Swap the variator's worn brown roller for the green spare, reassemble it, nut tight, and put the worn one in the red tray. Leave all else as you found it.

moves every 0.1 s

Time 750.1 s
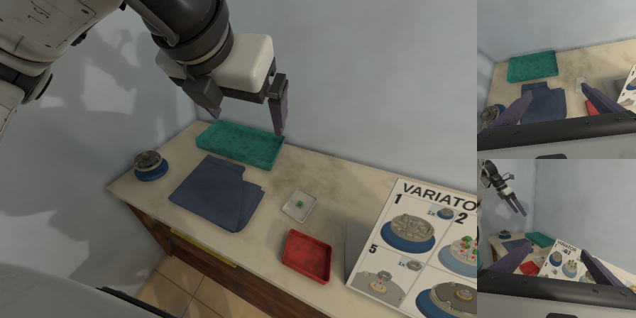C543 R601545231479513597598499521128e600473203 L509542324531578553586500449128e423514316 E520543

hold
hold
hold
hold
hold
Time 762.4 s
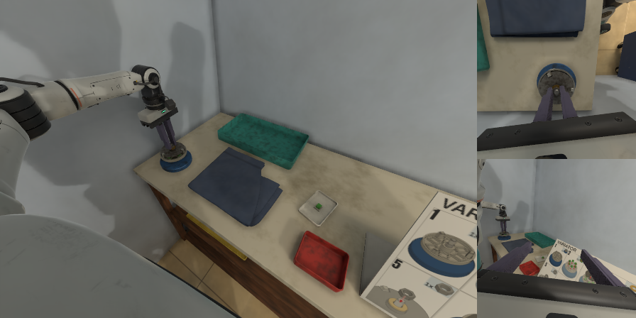C544 R601545221489513598599499511128e597473194 L431610382500600500465500406018e400536314 E526544

L500500500500446500500e501497500
L500500500500446500500
L500500500500446500500
L500500501500447500500
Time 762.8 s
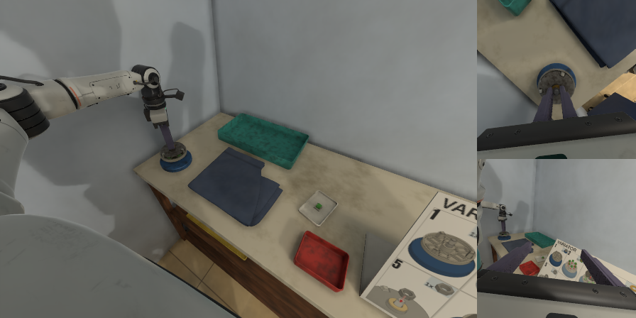C544 R601545221489513598599499511128e597473194 L431610382500600500546500411018e400535314 E526544

L500500501500447500500
L500500501500446500500
L500500501500446500500e501497500
L500500501500446500500
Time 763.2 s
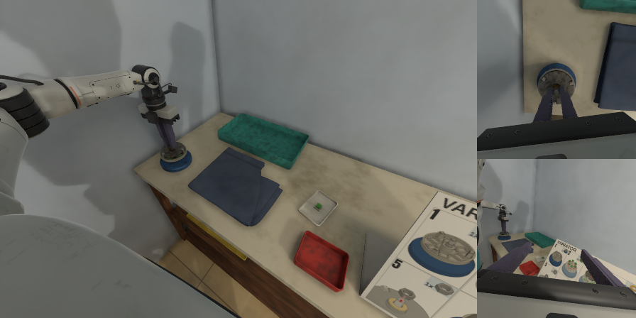C544 R601545221489513598599499511128e597473194 L431610382500600500597500474018e400535314 E526544

L500500501500446500500
L500500501500446500500
L500500501500446500500
L500500501500446500500
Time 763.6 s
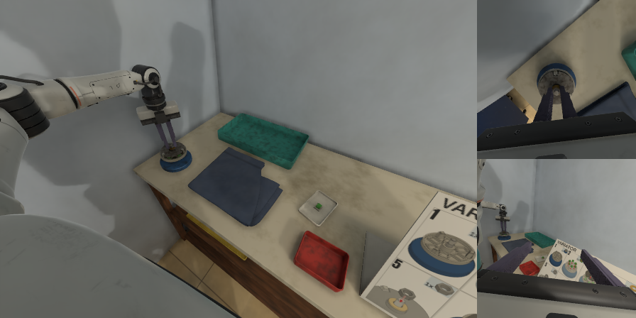C544 R601545221489513598599499511128e597473194 L431610382500600500584500554018e400535314 E526544

L500500501500446500500e501496500
L500500501500446500500
L500500501500446500500
L500500501500446500500
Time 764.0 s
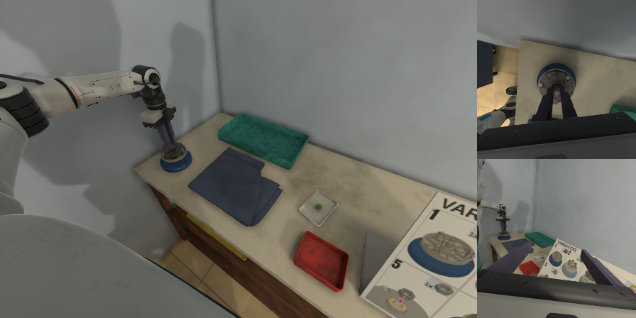C544 R601545221489513598599499511128e597473194 L431610382500600500516500599018e400535314 E526544

L500500501500446500500
L499500501500448500500
L499500500500453500510
L500500500500471500509
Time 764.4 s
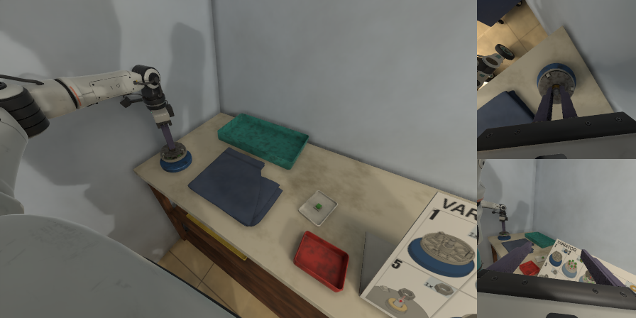C544 R601545221489513598599499511128e597473194 L431610382500600500446500584018e400535314 E526544

hold
L500500500500499500500
L500500500500503500500
L500500500500518500500
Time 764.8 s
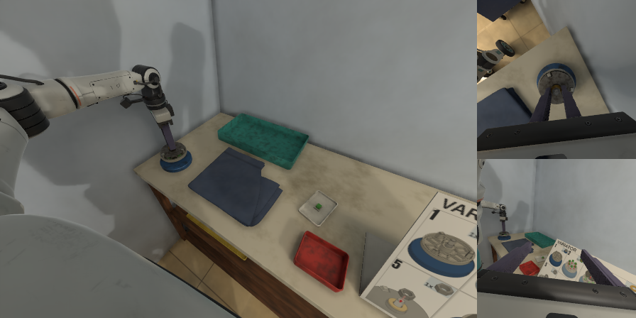C544 R601545221489513598599499511128e597473194 L431610382500600500448500585027e400535314 E526544

L500500500500535500500e501496500
L499500500500546500500
L500499500500552500500
L500500500500554500500
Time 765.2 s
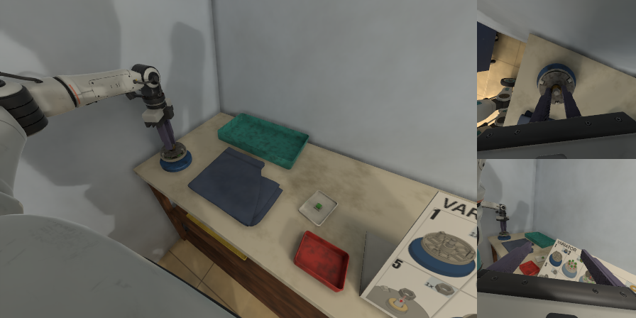C544 R601545221489513598599499511128e597473194 L431609382500600500518500598027e400534314 E526544

L500501500500554500500
L500500500500553500500
L500500500500554500500
L500500500500554500500
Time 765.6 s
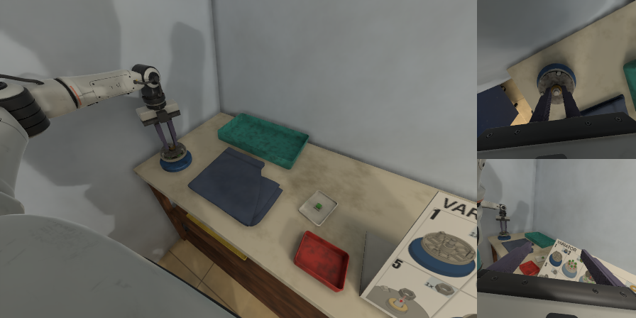C544 R601545221489513598599499511128e597473194 L431610382500600500585500553027e400535314 E526544

L500500500500554500500
L500500500500554500500e500497499
L500500500500554500500
L500500500500554500500
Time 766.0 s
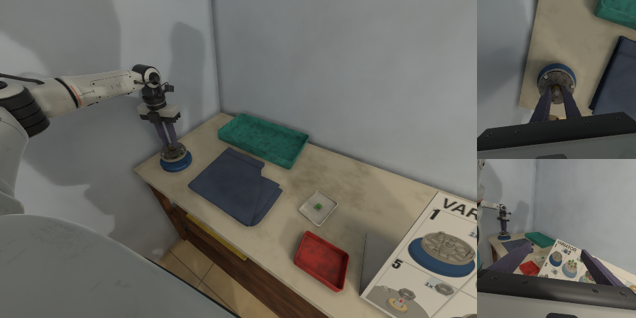C544 R601545221489513598599499511128e597473194 L431610382500600500596500473027e400535314 E526544

L500500500500553500500
L500500500500553500500
L500500500500554500500
L500500500500554500500
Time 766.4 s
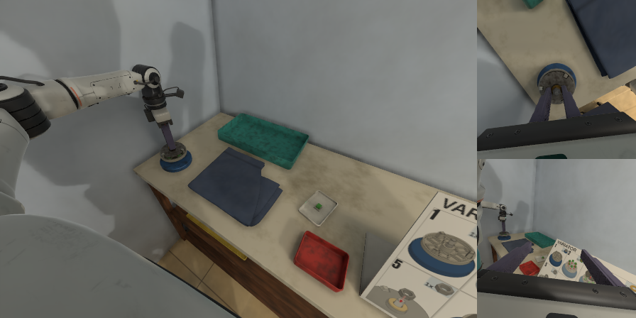C544 R601545221489513598599499511128e597473194 L431610382500600500545500411027e400535314 E526544

L500500500500554500500
L500500500499554500500e501498500
L500500500499554500500
L500500500500554500500
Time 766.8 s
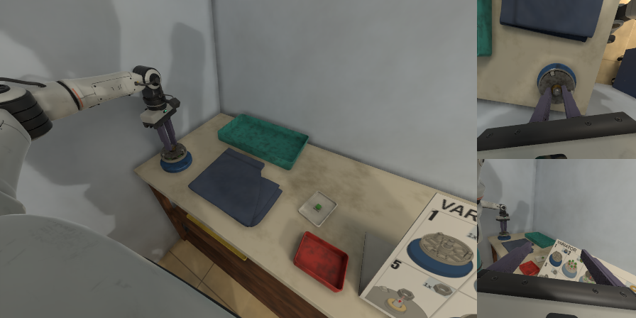C544 R601546221489513598599499512128e597473193 L431611382500600500464500407027e400536314 E526544

L500501500500554500500
L500500500500554500500
L500500500500553500500
L500500500500548500500
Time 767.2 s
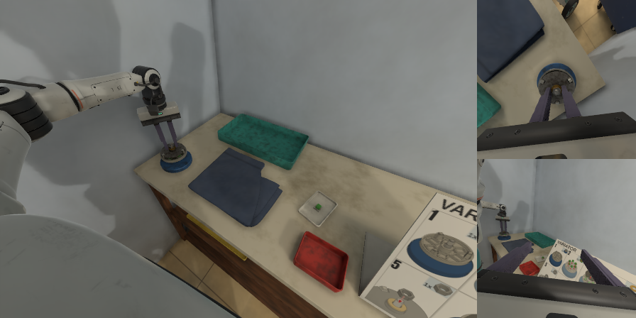C544 R601546221489513598599499511128e597473193 L431611382500600500407500463027e400537314 E526544

Re499500500 L500500500500541500500e500497500
L500500500500524500500
L500499500500508500500
L500500500
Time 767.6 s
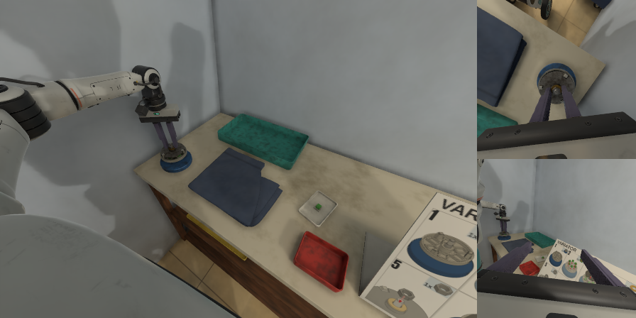C544 R601546221489513598599499511128e597473193 L431610382500600500400500493027e400536314 E526544

L500500500500500500480
hold
hold
hold
hold
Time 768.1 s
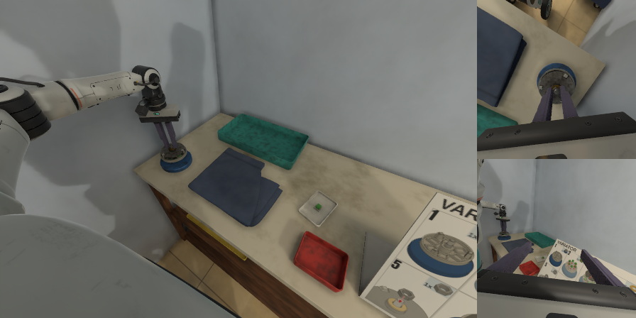C544 R601546221489513598599499511128e597473193 L431610382500600500400500492018e400536314 E526544

hold
hold
hold
L500500500500482500500
L500500500500463500500
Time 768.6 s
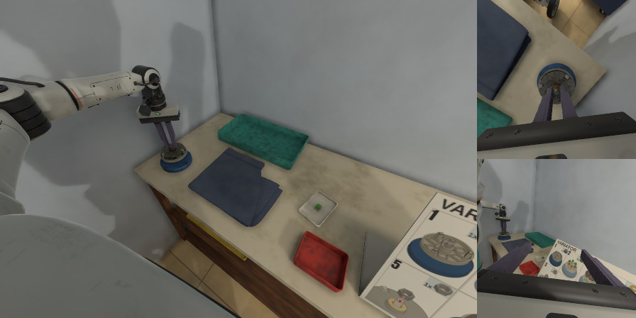C544 R601546221489513598599499511128e597473193 L431610382500600500404500473018e400536314 E526544

L500500500500453500500
L500500500500448500500
L500500500500447500500
L500500500500446500500
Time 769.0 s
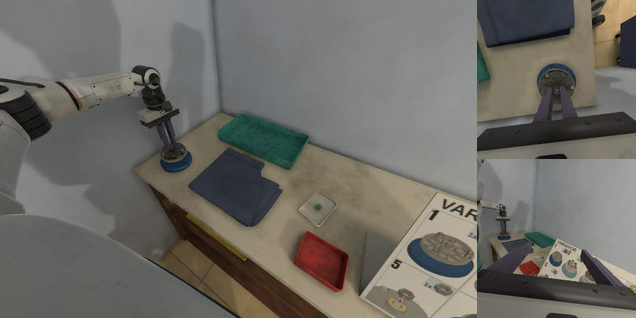C544 R601546221489513598599499511128e597473193 L431610382500600500452500412018e400537314 E526544

Re499500500 L500500500500446500500e501497501
L500500500500446500500
L500500500500446500500
L500500500500446500500
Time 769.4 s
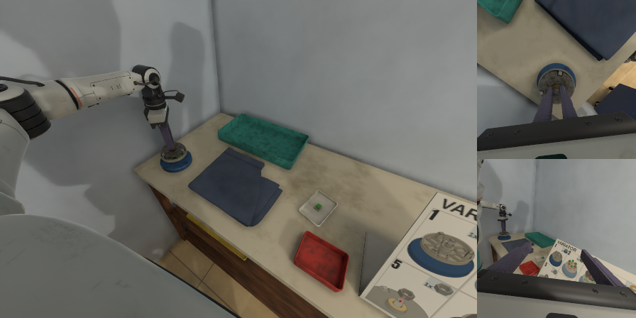C544 R601546221489513598599499511128e597473193 L431610382500600500533500405018e400536314 E526544

L500500501500446500500
L500500501500446500500
L500500501500446500500e501497500
Re499501502 L500500501500446500500
